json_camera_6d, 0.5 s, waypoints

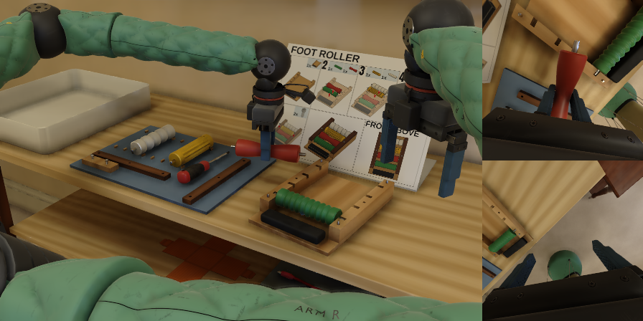R 259 15 790, 1 89 45, 47 39 -79, 110. L 60 -20 1193, 0 90 44, -27 42 -87, 29. Base. Camera 611, 0 -90 -44
{"right": {"position": [0.259, 0.015, 0.790], "rotation": [0.884, -0.213, 0.416, 0.467, 0.393, -0.792], "gripper": 0.110}, "left": {"position": [0.060, -0.020, 1.193], "rotation": [0.963, 0.118, -0.242, -0.269, 0.421, -0.866], "gripper": 0.029}, "base": [0.000, 0.000, 0.000]}

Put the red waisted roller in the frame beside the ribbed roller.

{"right": {"position": [0.260, 0.015, 0.790], "rotation": [0.884, -0.213, 0.416, 0.467, 0.394, -0.792], "gripper": 0.110}, "left": {"position": [0.168, 0.030, 1.124], "rotation": [0.787, 0.273, -0.554, -0.617, 0.344, -0.707], "gripper": 0.000}, "base": [0.000, 0.000, 0.000]}
